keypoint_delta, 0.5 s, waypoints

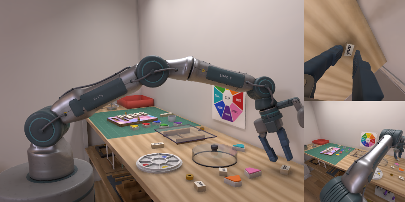R 447 357 910, 31 93 -21, 76 -38 -53, 33. Base. Camera 414, -1 16 99, 100 3 0

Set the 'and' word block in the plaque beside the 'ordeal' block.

R506530495499501499499501499 B500500500
